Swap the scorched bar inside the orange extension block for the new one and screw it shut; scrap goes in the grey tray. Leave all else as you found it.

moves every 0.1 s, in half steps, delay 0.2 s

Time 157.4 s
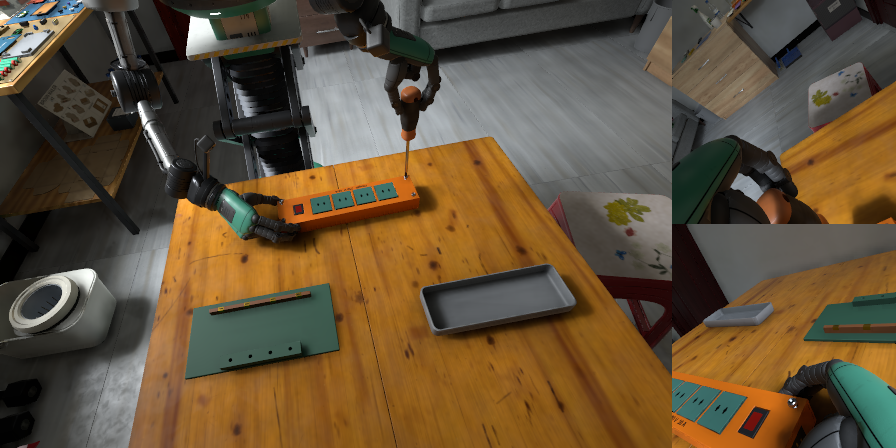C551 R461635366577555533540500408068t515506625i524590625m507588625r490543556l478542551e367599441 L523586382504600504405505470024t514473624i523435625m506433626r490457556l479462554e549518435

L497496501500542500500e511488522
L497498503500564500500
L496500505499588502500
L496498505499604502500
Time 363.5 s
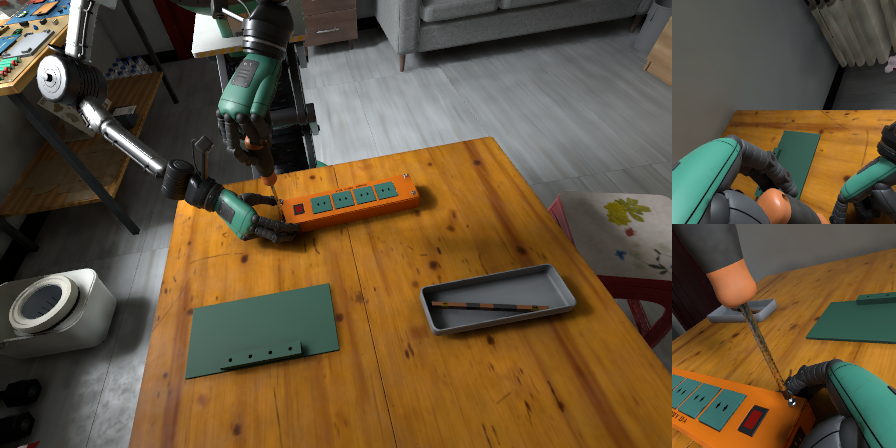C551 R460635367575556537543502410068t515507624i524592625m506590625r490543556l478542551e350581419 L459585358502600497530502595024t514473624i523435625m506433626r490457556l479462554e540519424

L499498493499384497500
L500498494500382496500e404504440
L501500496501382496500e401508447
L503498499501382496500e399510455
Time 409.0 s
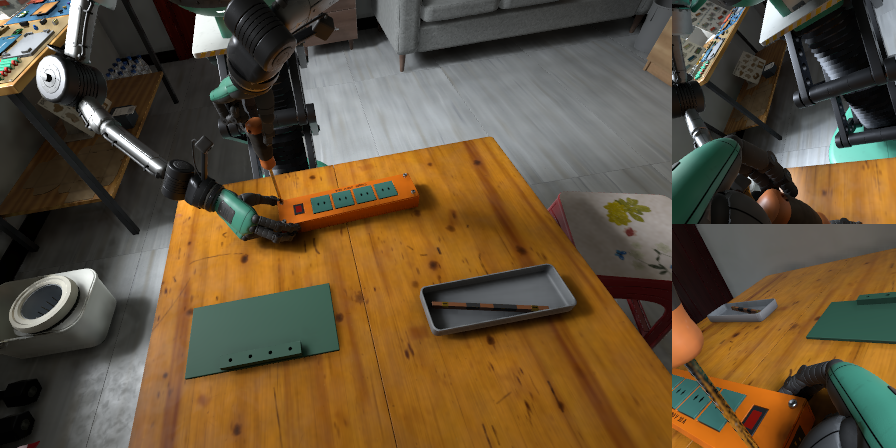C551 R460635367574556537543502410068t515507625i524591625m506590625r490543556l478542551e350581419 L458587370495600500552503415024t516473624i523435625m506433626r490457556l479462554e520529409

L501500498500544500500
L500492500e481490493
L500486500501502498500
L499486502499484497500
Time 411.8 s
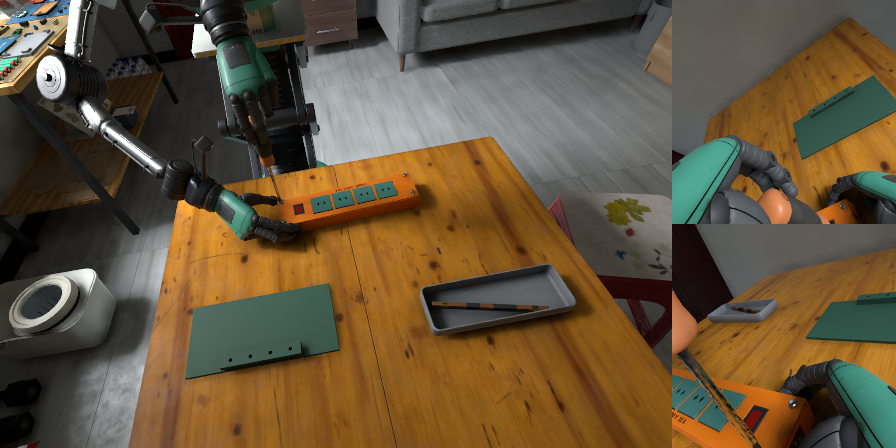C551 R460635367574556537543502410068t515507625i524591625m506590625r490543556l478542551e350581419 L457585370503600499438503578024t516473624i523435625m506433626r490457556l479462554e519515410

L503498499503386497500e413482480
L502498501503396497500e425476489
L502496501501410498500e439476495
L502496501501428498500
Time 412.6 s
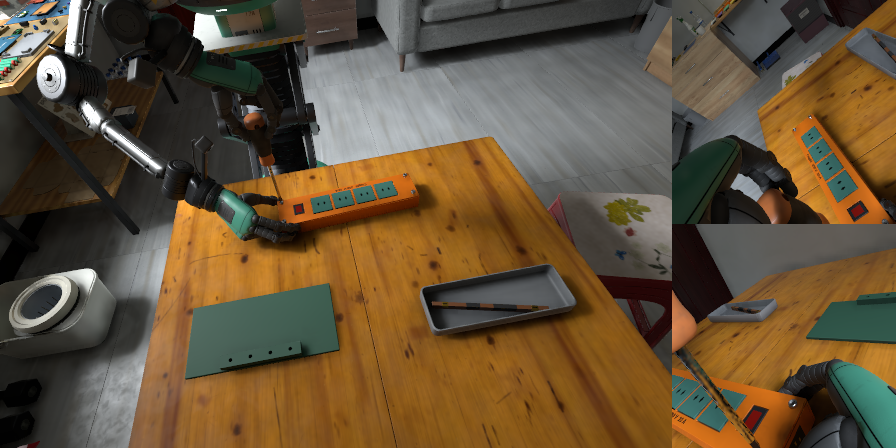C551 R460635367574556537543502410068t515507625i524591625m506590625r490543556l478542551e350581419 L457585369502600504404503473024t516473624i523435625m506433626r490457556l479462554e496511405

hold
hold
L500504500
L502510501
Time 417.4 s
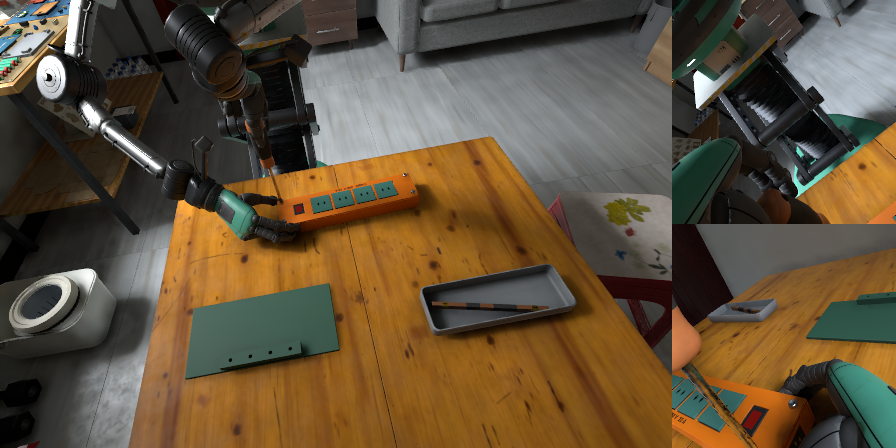C551 R460635367574556537543502410068t515507625i524591625m506590625r490543556l478542551e350581419 L458585371496600502517503402024t516472624i523435625m506433626r490457556l479462554e513527407

L499498502500434500500
L499498504500410500500
L498498506500392500500
L498498506500384500500e596490560
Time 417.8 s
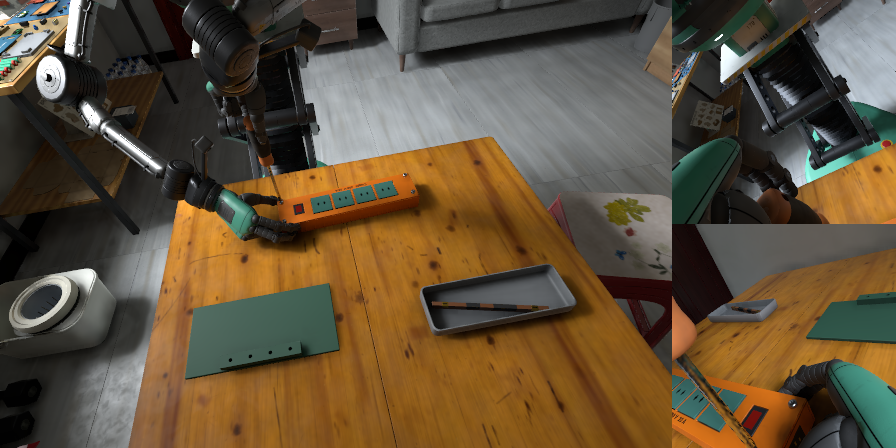C551 R460635367574556537543502410068t515507625i524591625m506590625r490543556l478542551e350581419 L458585371496600500557502418024t516472624i523435625m506433626r490457556l479462554e523528411

L497498503499384502500
L496498500499388502500e573468564
L496498500497392501500
L496498500498402499500
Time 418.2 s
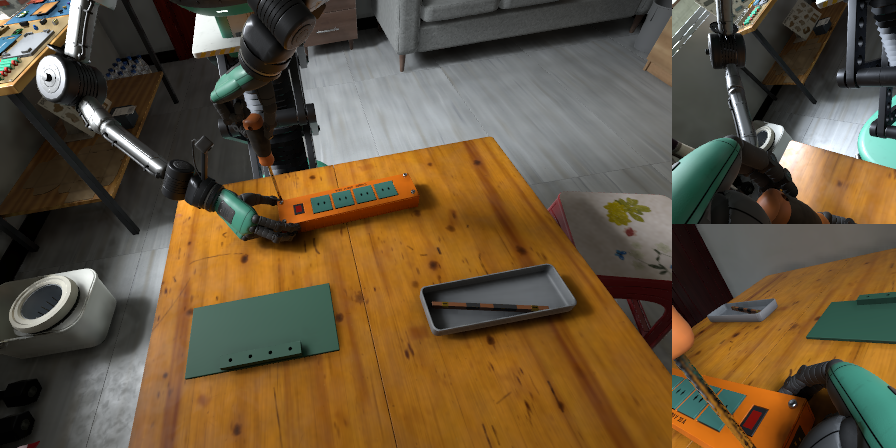C551 R460635367574556537543502410068t515507625i524591625m506590625r490543556l478542551e350581419 L457585372497600497597502474024t516472624i523435625m506433626r490457556l479462554e541524423

L496498500500416500500e517442528
L496498500499428502500
L496498500498432499500e493458508
L496500500500430500500e499494502
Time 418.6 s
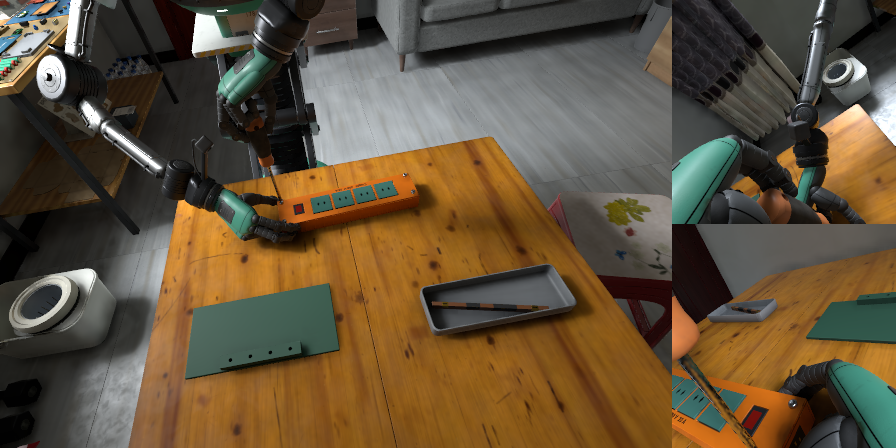C551 R460635367574556537543502410068t515507625i524591625m506590625r490543556l478542551e350581419 L456585371500600496592502538024t516472624i523435625m506433626r490457556l479462554e544513429

L496498499500428500500e502526494
L499500497498424499500
L500498496499410497500
L498498495499394497500
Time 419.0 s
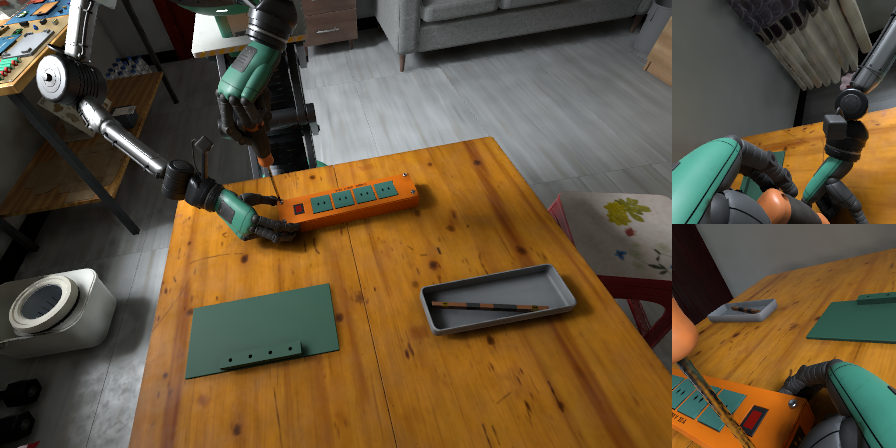C551 R460635367574556537543502410068t515507625i524591625m506590625r490543556l478542551e350581419 L456585371502600496558502581024t516472624i523435625m506433626r490457556l479462554e544515428

L496498494499384497500e426502433
L499498493499382497500
L500498494499382497500e399502435
L503498497501382496500
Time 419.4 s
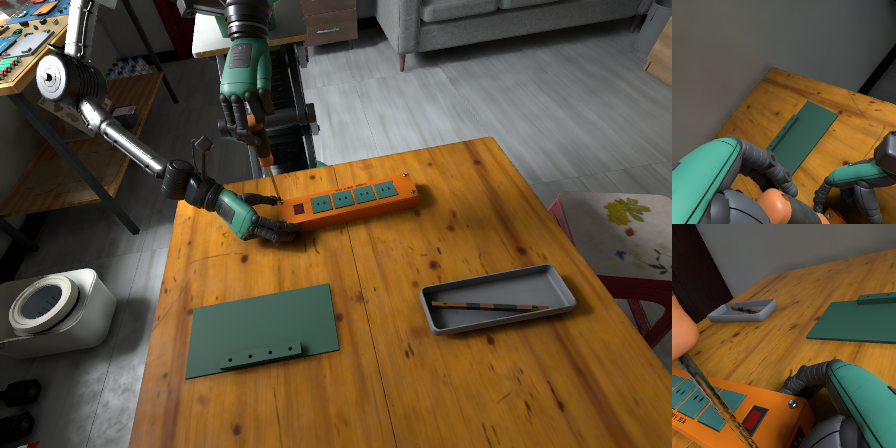C551 R460635367574556537543501410068t515507625i524591625m506590625r490543556l478542551e350581419 L456585370503600498495502600024t516472624i523435625m506433626r490457556l479462554e531516417

Rt501530496i498485500 L503498499501382496500e398498454
L504502501501382496500e398482465
L503498499501384496500e410478477
L504496500503390497500e422480486
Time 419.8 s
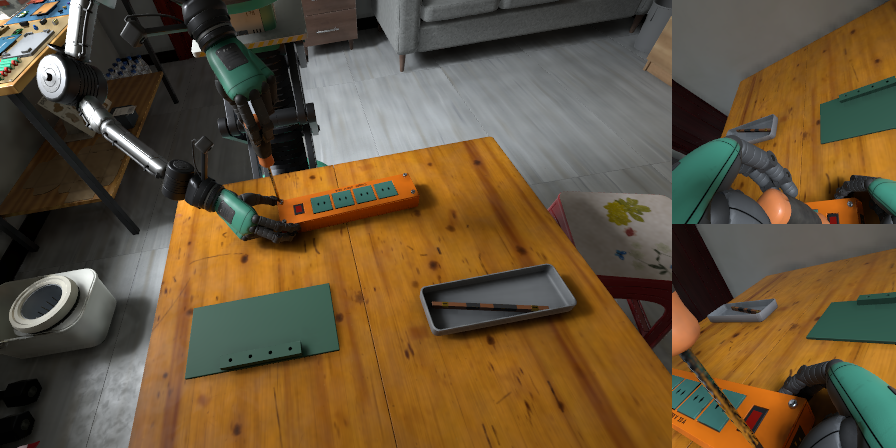C551 R461635367575556537543502410068t515507625i523591625m506590625r490543556l478542551e350581419 L456585369503600501424502564024t516472624i523435625m506433626r490457556l479462554e512515407

L504498501503402499500e434476493
L504496501501418498500e450478497
L502496501501438498500e468486500
L502498501502456501500e480490501
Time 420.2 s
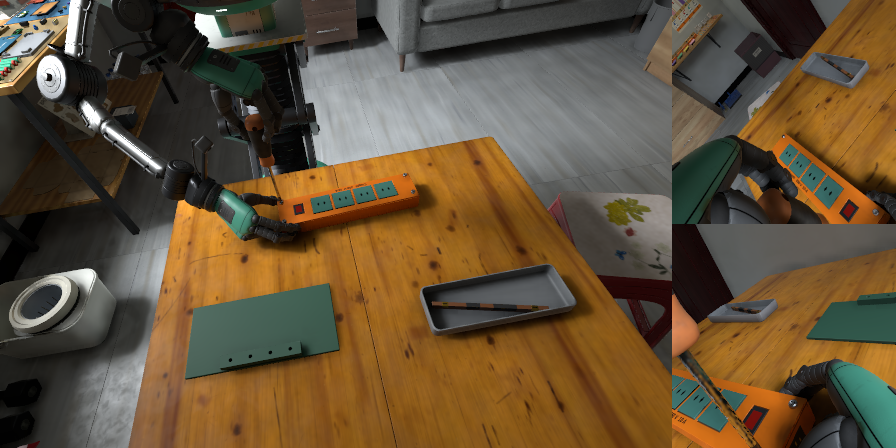C551 R460635367575556537543501410068t515507625i523592625m506590625r490543556l478542551e350581419 L457585369502600503401503490024t516472624i523435625m506433626r490457556l479462554e499511406

L502498501500476500500
hold
hold
L499498502502500501500
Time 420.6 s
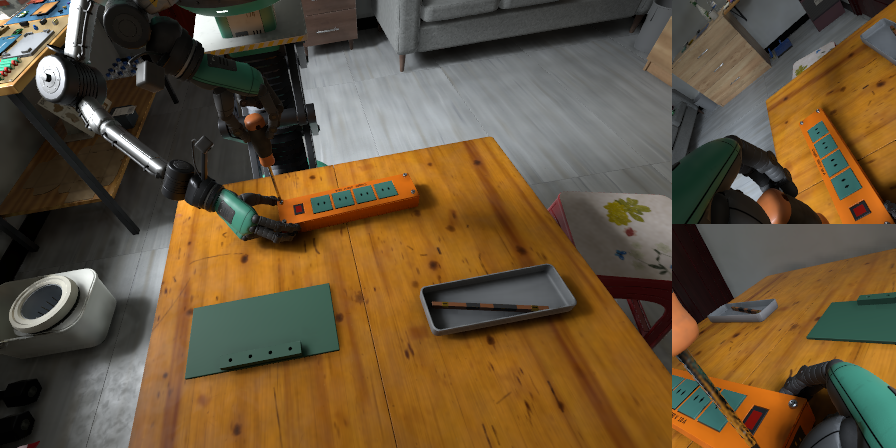C551 R460635367574556537543501410068t515507625i523592625m506590625r490543556l478542551e350581419 L458585369502600504405503470024t516472624i523435625m506433626r490457556l479462554e496510406

hold
hold
L499502502500502500500
hold
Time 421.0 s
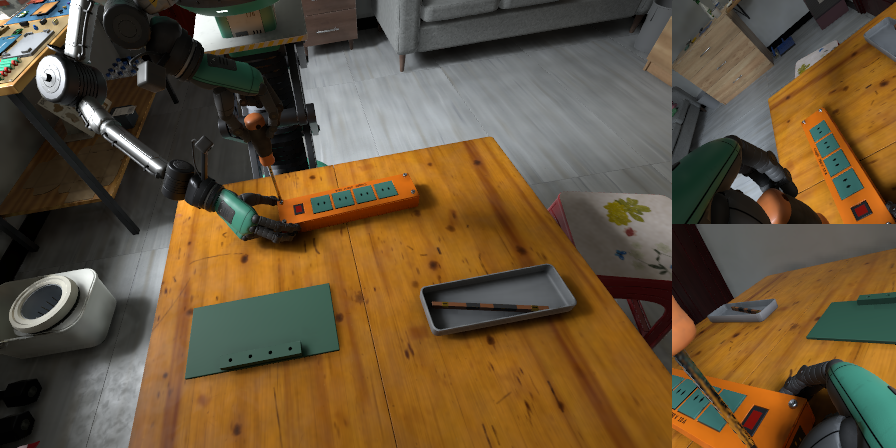C551 R460635367574556537543501410068t515507625i523592625m506590625r490543556l478542551e350581419 L457585370501600505405503470024t516472624i523435625m506433626r490457556l479462554e496510406

L497504501500502500500
L497506501
L499510502
L500510500
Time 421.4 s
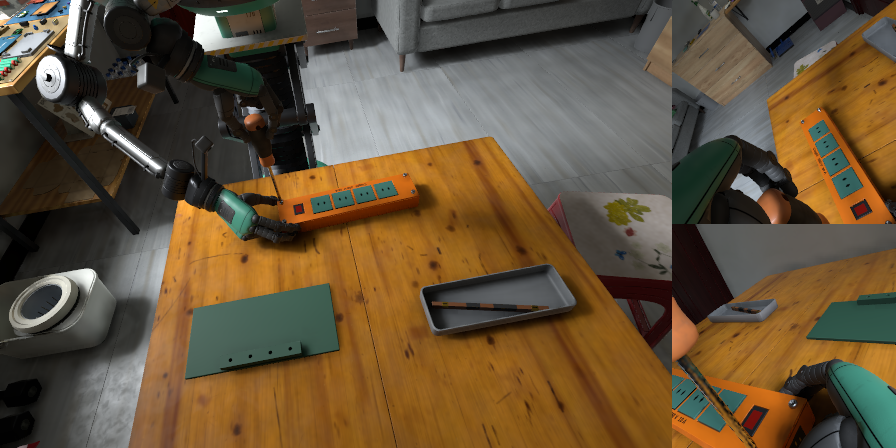C551 R460635367574556537543501410068t515507625i523592625m506590625r490543556l478542551e350581419 L457586370502600505404503471024t516472624i523435625m506433626r490457556l479462554e496511405

hold
L500508500
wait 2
L500502500
L500498500
L500494500
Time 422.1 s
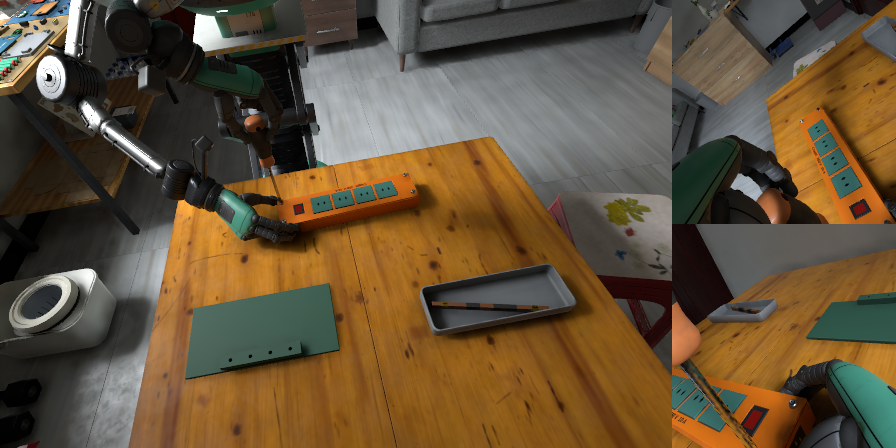C551 R460635367574556537543501410068t515507625i523592625m506590625r490543556l478542551e350581419 L457586370502600505404503471024t515472624i523435625m506433626r490457556l479462554e496511405

L499490502
hold
hold
L502498501
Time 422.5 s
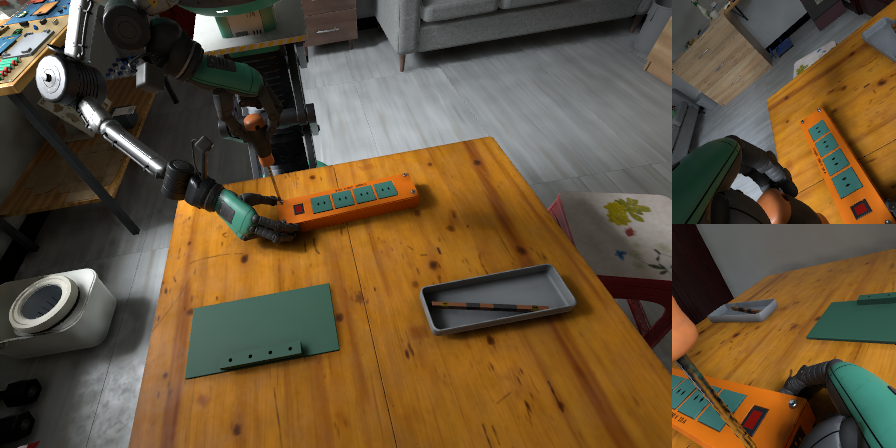C551 R460635367574556537543501410068t515507625i523592625m506590625r490543556l478542551e350581419 L457585370502600505404503471024t516472624i523435625m506433626r490457556l479462554e496510405

hold
Rt500529496i500484500
L501500498
L501504496
L501506496
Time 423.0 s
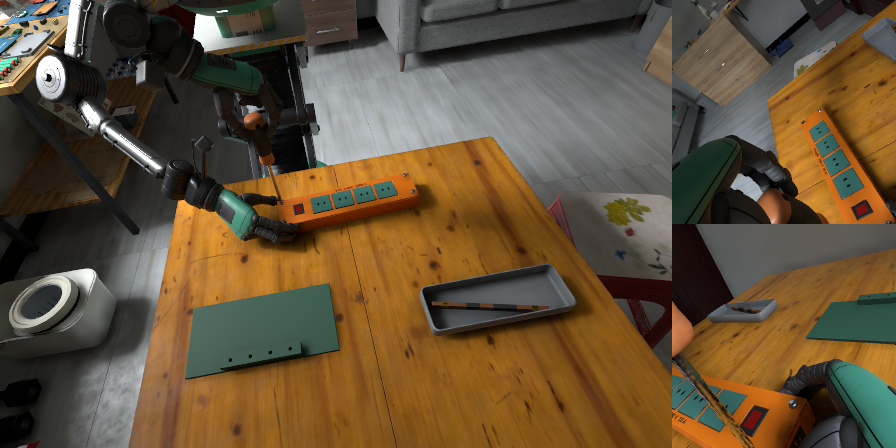C551 R460635367574556537543502410068t515507625i524591625m506590625r490543556l478542551e350581419 L457585370502600505404503471024t516473624i523435625m506433626r490457556l479462554e496510406

L501508498
L500508500
L499508502
L499506502
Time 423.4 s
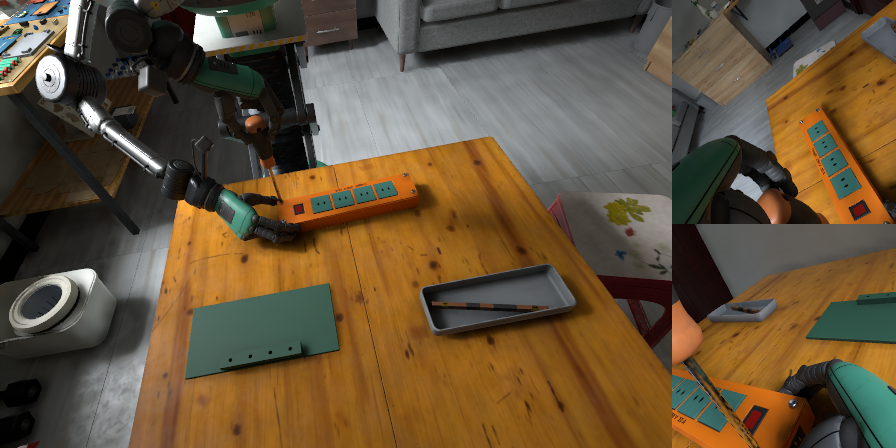C551 R460635367574556537543502410068t515507625i524591625m506590625r490543556l478542551e350581419 L457587369502600505404503471024t515472624i523435625m506433626r490457556l479462554e496511405

hold
hold
L500504500502508501500
L500504500502520501500
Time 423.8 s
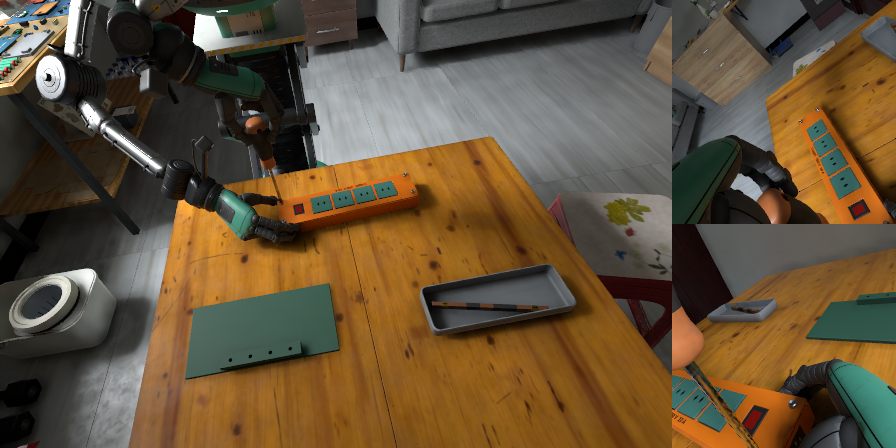C551 R460635367574556537543502410068t515507625i524591625m506590625r490543556l478542551e350581419 L457587369502600505404503471024t515472624i523435625m506433626r490457556l479462554e496511405

L498504499500536500500e502482505
L497504501500550500500
L497504503500566500500
L497504501499580502500
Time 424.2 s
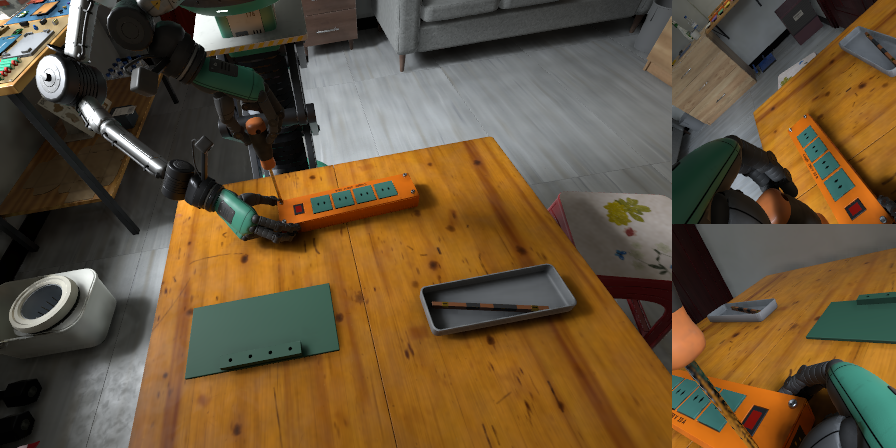C551 R460635367575556537543502410068t515507625i524591625m506590625r490543556l478542551e350581419 L457587369503600505400503498024t515472624i523435625m506433626r490457556l479462554e496508406

L497504503499594502500e536464517
L499504504502604501500e558480517
L498504506502610501500
L498504506499612502500
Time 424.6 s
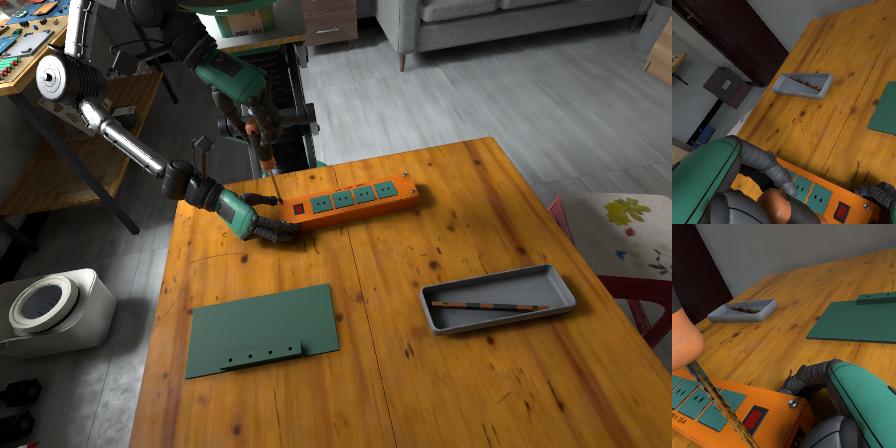C551 R460635367575556537543502410068t515507625i524592625m506590625r490543556l478542551e350581419 L456587369505600502415503553024t515472624i523435625m506433626r490457556l479462554e504503409

L497504507499612502500
L499504508500612500500e588488544
L501504507500612500500e589492551
L501504507499612502500
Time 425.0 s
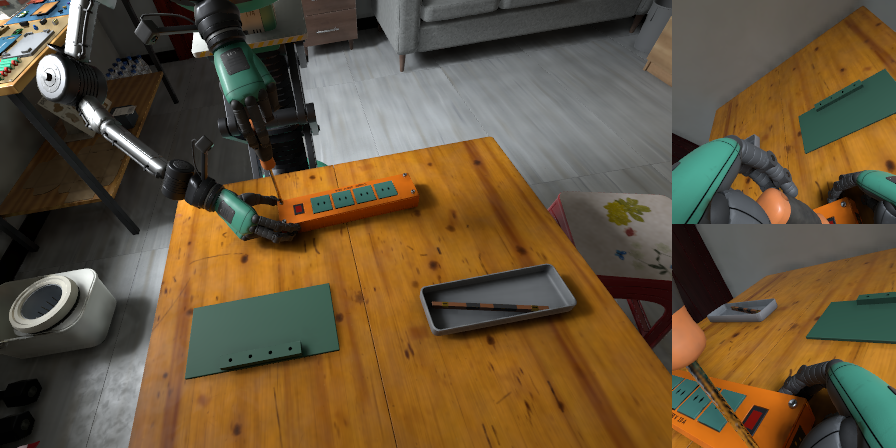C551 R460635367575556537543502410068t515507625i524591625m506590625r490543556l478542551e350581419 L456587370505600498486503599024t515472624i523435625m506433626r490457556l479462554e521500416

L503504508501610503500e575502554
L503504508501606503500e548484547
L505504504501588503500
L504504501499566502500
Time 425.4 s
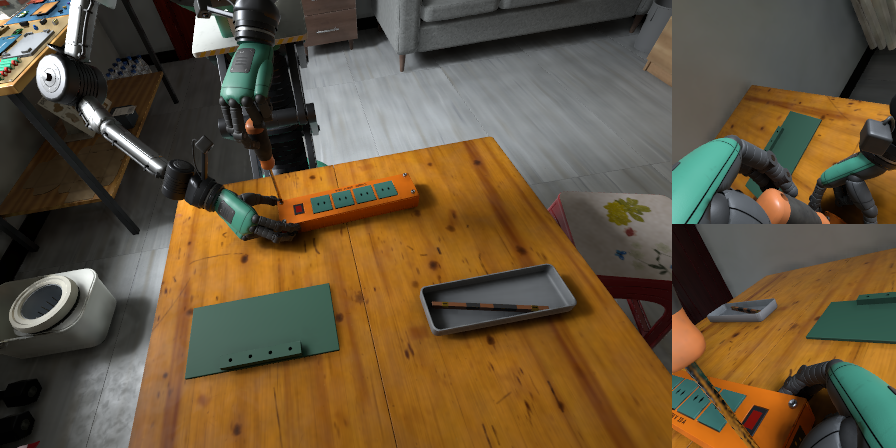C551 R460635367574556537543502410068t515507625i524591625m506590625r490543556l478542551e350581419 L456587372503600496557502582024t515472624i523435625m506433626r490457556l479462554e535498426

L503502499499550502500e497482507
L502502501499546502500e514518502
L502504501499548502500e543570500
Rt501529496i499484500 L502504501502556501500e558608500
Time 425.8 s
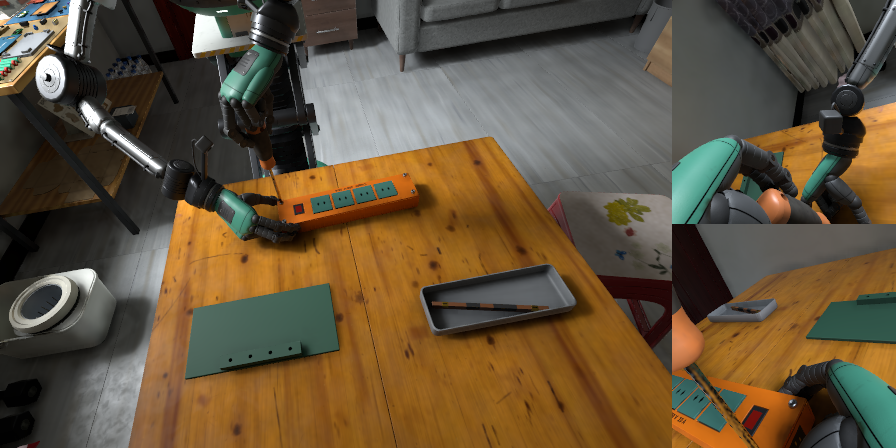C551 R460635367575556537543502410068t515507625i524591625m506590625r490543556l478542551e350581419 L456587372501600494583502556024t515472624i523435625m506433626r490457556l479462554e536496428

L504502501502562501500e543620496
L506502502501568503500e525614493
L506504500501580503500
L506504500502598501500
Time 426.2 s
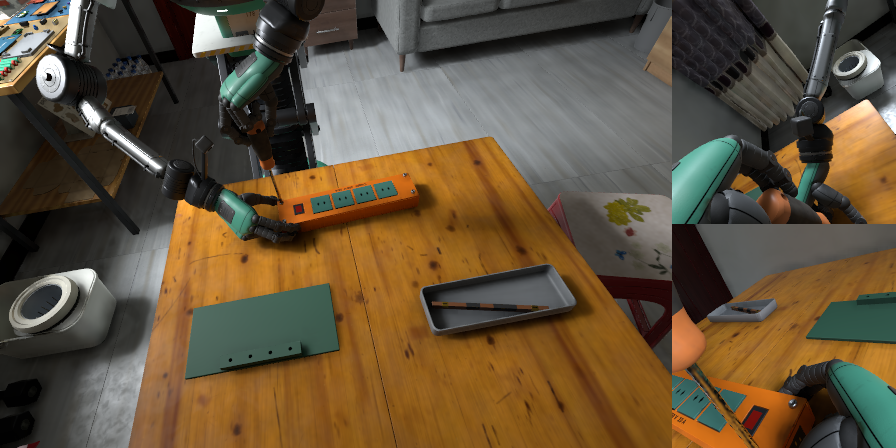C551 R460635367574556537543502410068t515507625i524591625m506590625r490543556l478542551e350581419 L457587372498600495599502516024t515472624i523435625m506433626r490457556l479462554e544517428

L504502500502608501500
L503502497501612503500
L503502497501612503500e415522438
L501502496500612500500
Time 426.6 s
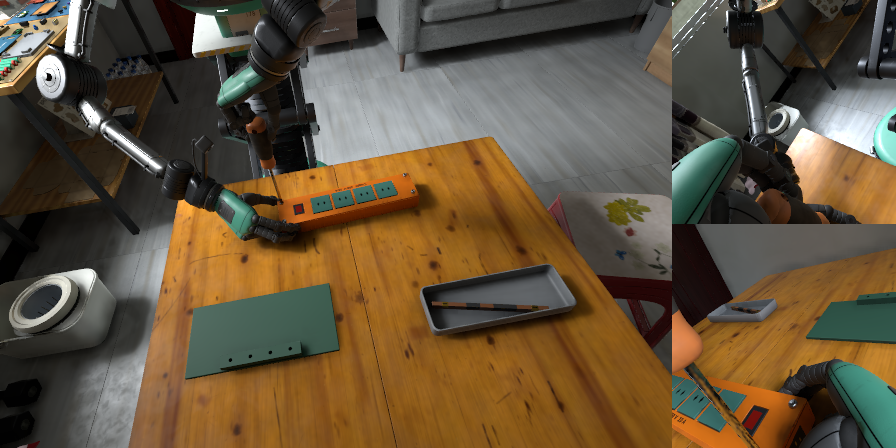C551 R460635367574556537543502410068t515507625i524591625m506590625r490543556l478542551e350581419 L458587371495600498583503444024t515472624i523435625m506433626r490457556l479462554e536529419

L501502496501602498500e406494449
L499502497501588498500
L501502496501570498500e435490474
L501502498501552498500
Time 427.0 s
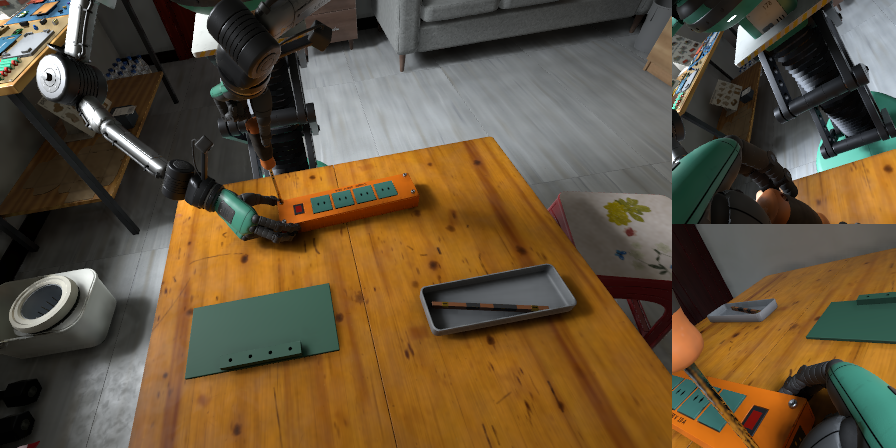C551 R460635367575556537543502410068t515507625i524591625m506590625r490543556l478542551e350581419 L458587371494600501536503407024t515472624i523435625m506433626r490457556l479462554e518529409

L501496498499528497500
L500488500499508497500
L500486500500490500500
L499490502500476500500
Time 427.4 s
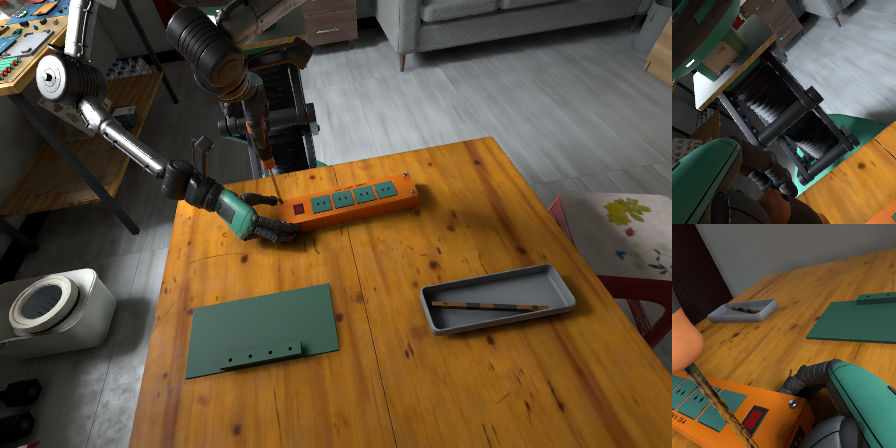C551 R460635367574556537543502410068t515507625i524591625m506590625r490543556l478542551e350581419 L458586371495600502514503401024t515472624i523435625m506433626r490457556l479462554e512528407

L501496503501456498500e537496515
L500498504501434498500
L500498504500410500500
L499500504500392500500
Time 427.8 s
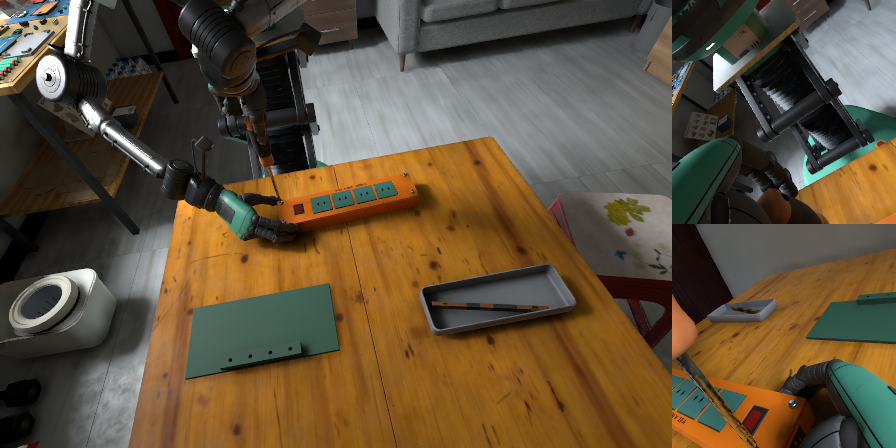C551 R460635367574556537543502410068t515507625i524591625m506590625r490543556l478542551e350581419 L458585371496600501548503413024t515472624i523435625m506433626r490457556l479462554e519527409

L499498504500384500500
L496498505500382500500e590484566
L494496504498388499500
L495498502497392501500e554460554
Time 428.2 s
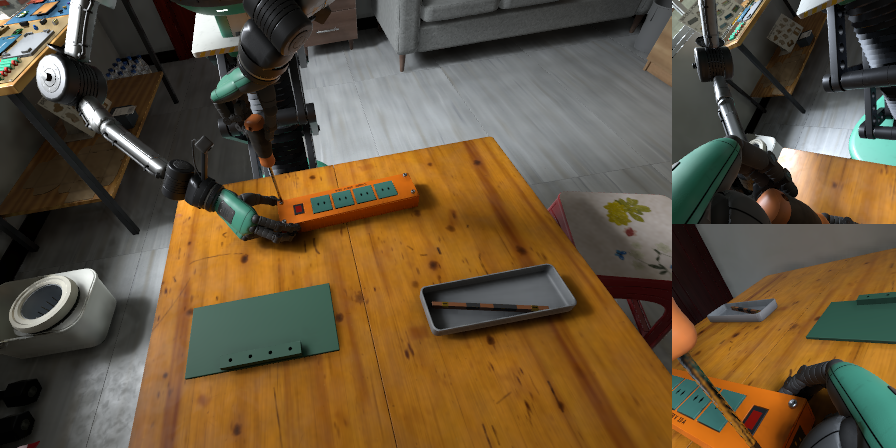C551 R460635367574556537543502410068t515507625i524591625m506590625r490543556l478542551e350581419 L458585372497600497597502474024t515472624i523435625m506433626r490457556l479462554e538527420

L496498500497402501500
L496498500499416502500
L496496500499426502500
L496498500500428500500e499462508
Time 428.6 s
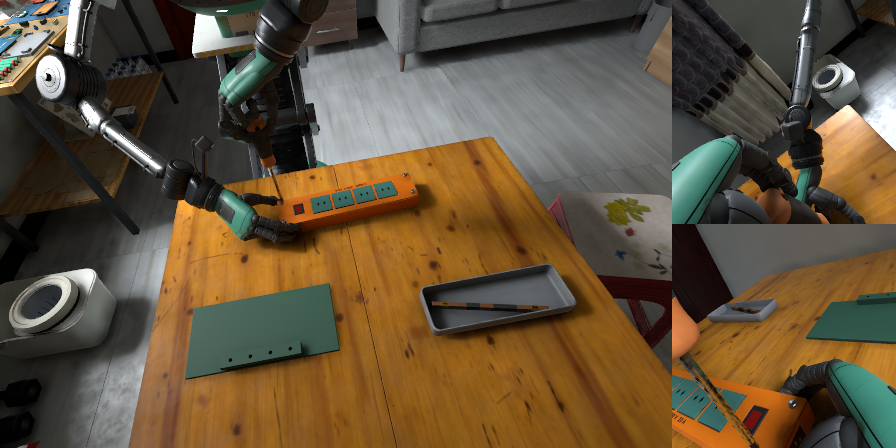C551 R460635367574556537543502410068t515507625i524591625m506590625r490543556l478542551e350581419 L457585372500600496593502537024t515472624i523435625m506433626r490457556l479462554e546519429

L496498500500428500500e501492503
Rt502529496 L496500500498426499500e500524494
L497498497499420497500
L498498495499404497500
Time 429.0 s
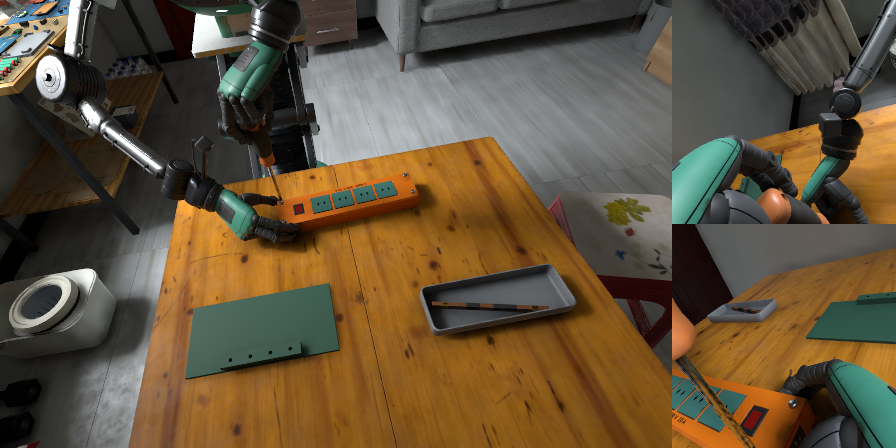C551 R460635367574556537543502410068t515507625i524591625m506590625r490543556l478542551e350581419 L456585372502600496563502578024t515472624i523435625m506433626r490457556l479462554e546516430

L496498494499390497500
L496498494499384497500e420502431
L498498495499382497500
L501498496499382497500
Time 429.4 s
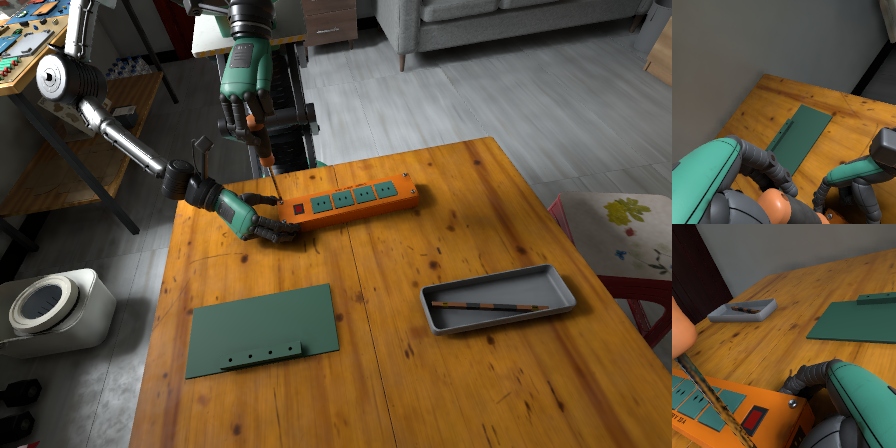C551 R460635367574556537543501410068t515507624i524591625m506590625r490543556l478542551e350581419 L456585371504600498502502600024t515472624i523435625m506433626r490457556l479462554e536519420

L501502498501382496500e398508444
L503500497501382496500e393478455
L503498497501382496500e401472467
L504496500501386496500e411466479
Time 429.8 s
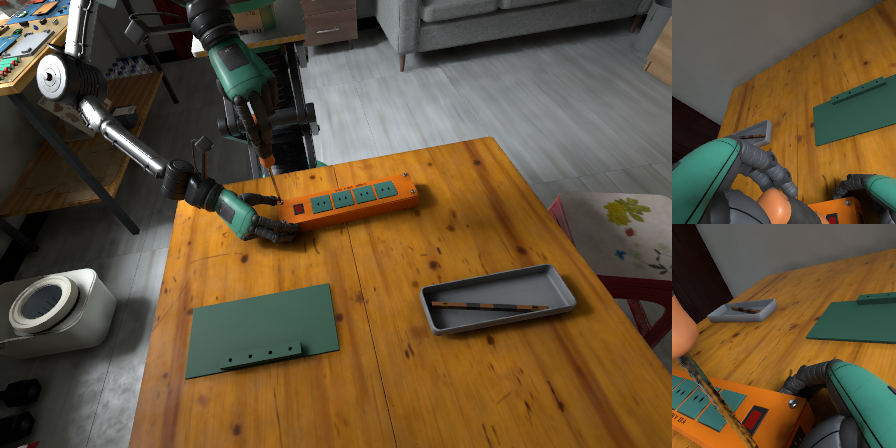C551 R460635367575556537543502410068t515507624i524591625m506590625r490543556l478542551e350581419 L457585369504600501422502562024t515472624i523435625m506433626r490457556l479462554e516519409

L504496500503392497500e416462488
L504496500503406499500e438470494
L502496501503422499500e454484497
L501498503501442498500e470492499
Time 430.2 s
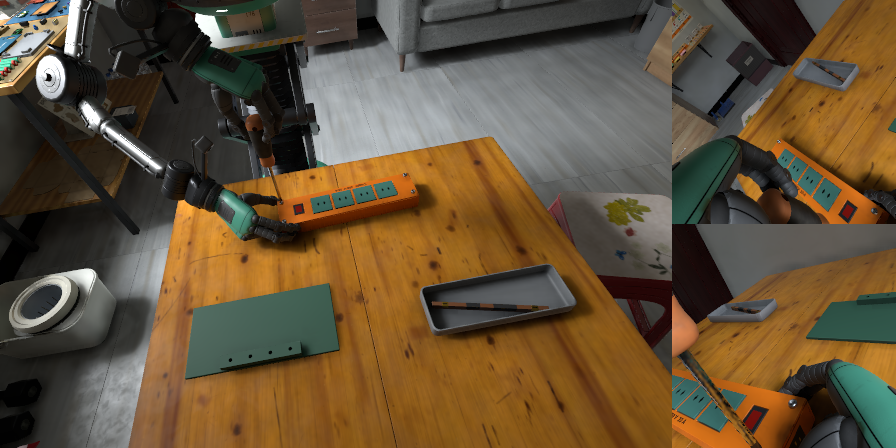C551 R460635367575556537543501410068t515507624i524591625m506590625r490543556l478542551e350581419 L457585369502600504400502496024t515472624i523435625m506433626r490457556l479462554e501512406

L502498501501458498500e478492500
L502498501500478500500
hold
hold
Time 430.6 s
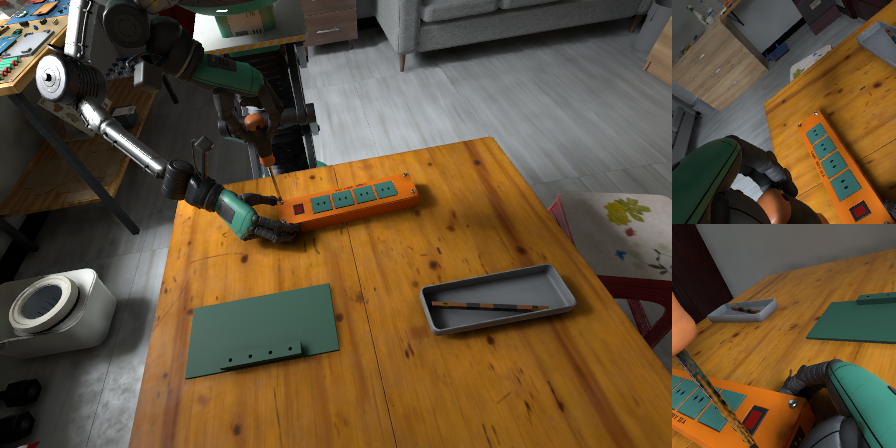C551 R460635367575556537543501410068t515507624i524591625m506590625r490543556l478542551e350581419 L458585369502600505404503471024t515472624i523435625m506433626r490457556l479462554e496511405

hold
L499500502502502501500
L500502500
L500506500
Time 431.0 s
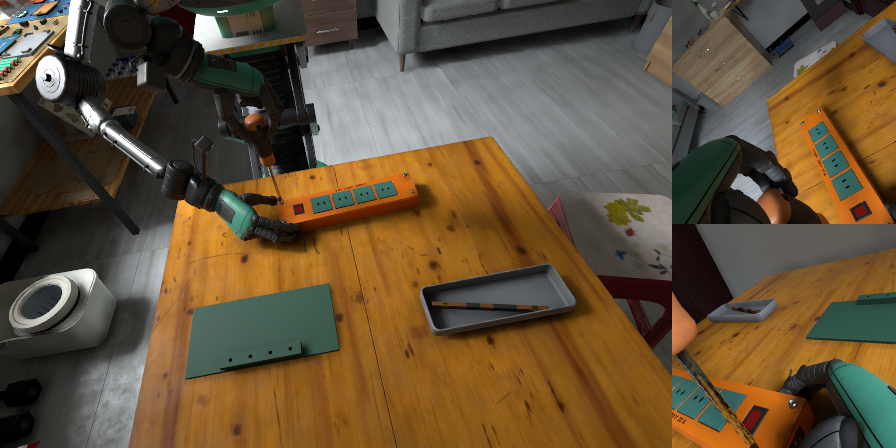C551 R460635367574556537543501410068t515507624i524591625m506590625r490543556l478542551e350581419 L458585369501600505404503471024t515472624i523435625m506433626r490457556l479462554e496511405

L500508500
L499508502
L500508500
hold
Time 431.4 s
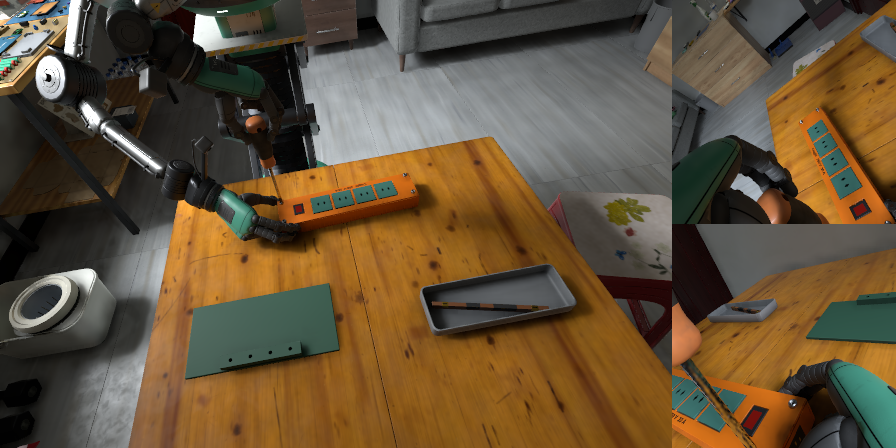C551 R460635367574556537543501410068t515507624i524591625m506590625r490543556l478542551e350581419 L458587369501600505404503471024t515472624i523435625m506433626r490457556l479462554e496512405

hold
hold
L499504502500510500500
L499504502500520500500
L497504501500534500500
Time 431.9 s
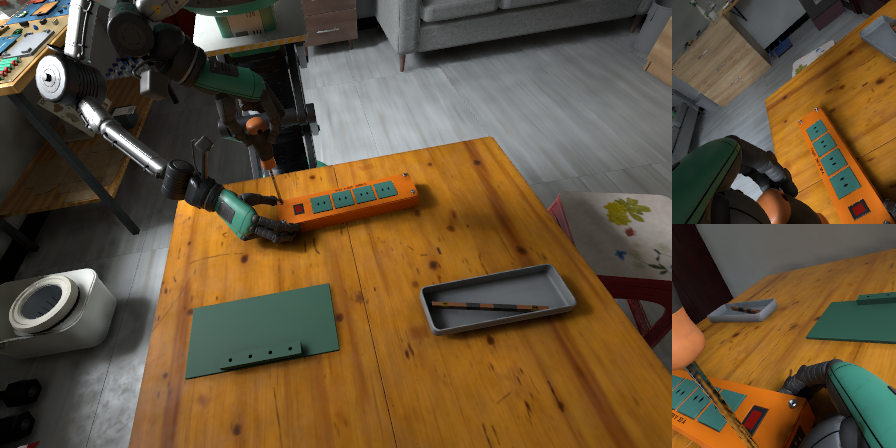C551 R460635367574556537543501410068t515507624i524591625m506590625r490543556l478542551e350581419 L458587369502600505404503474024t515472624i523435625m506433626r490457556l479462554e496512405

L498504499500548500500
L497504501502566501500
L497504503501580503500e525468512
L497504503499596502500
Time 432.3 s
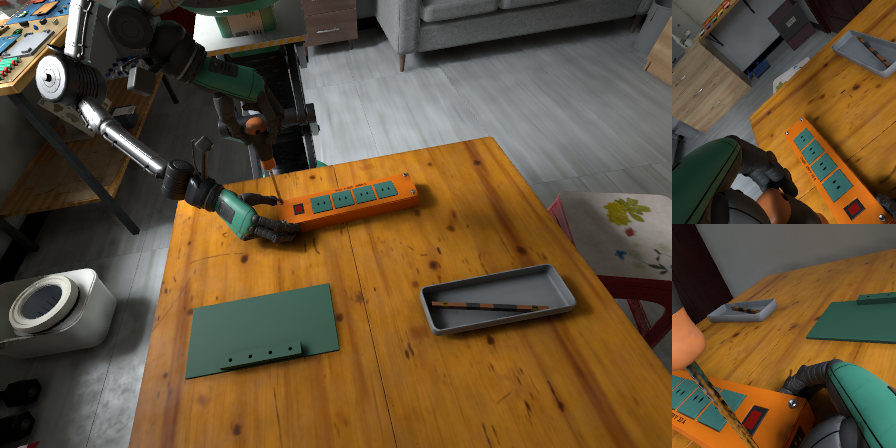C551 R460635367575556537543501410068t515507624i524591625m506590625r490543556l478542551e350581419 L457587369503600505400503505024t515472624i523435625m506433626r490457556l479462554e498509406

L498504506500606500500e555476518
L498504506500610500500
L498504506501612503500
L500504506501612503500
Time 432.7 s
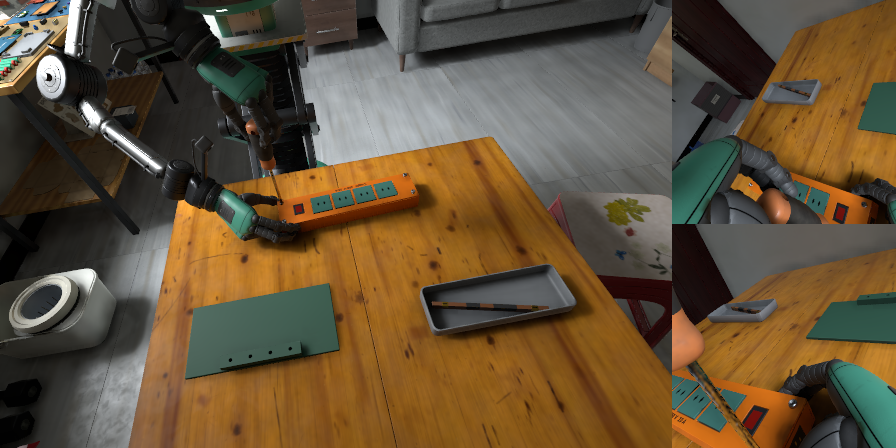C551 R460635367575556537543501410068t515507624i524591625m506590625r490543556l478542551e350581419 L456587370505600502421503561024t515472624i523435625m506433626r490457556l479462554e509503410

L501504507500612500500
L501504507499612502500e593496553
L501504507499612502500
L503504508499610502500e573498555
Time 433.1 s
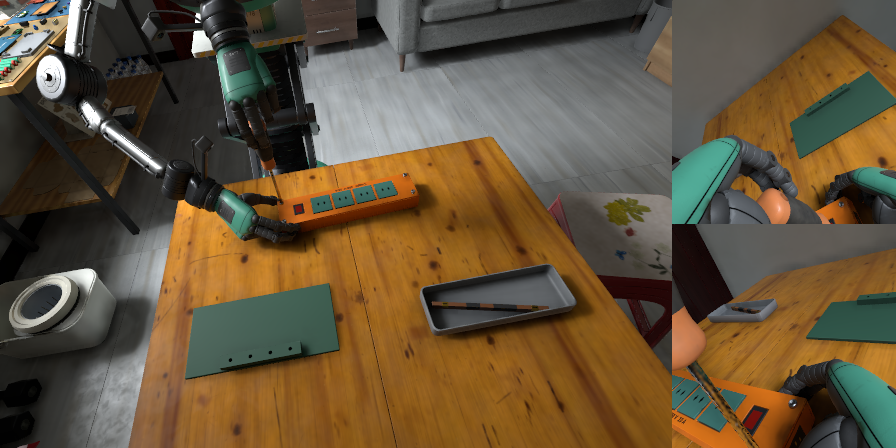C551 R460635367575556537543501410068t515507624i524591625m506590625r490543556l478542551e350581419 L456587370505600498496502600024t515472624i523435625m506433626r490457556l479462554e526501418

L505504509501606503500
L505504504501588503500e523476533
L504504501499566502500
L503504499499552502500e498488506
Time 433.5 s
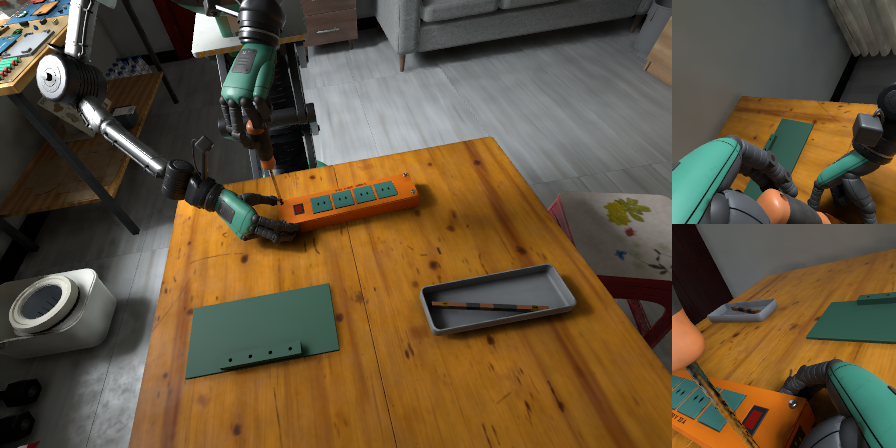C551 R460635367574556537543501410068t515507624i524591625m506590625r490543556l478542551e350581419 L457587372503600495563502578024t515472624i523435625m506433626r490457556l479462554e537499428

L503502499499550502500e518524503
L502504501502552501500e539574499
L504504501502558501500e549606502
L506504502501564503500e539618499
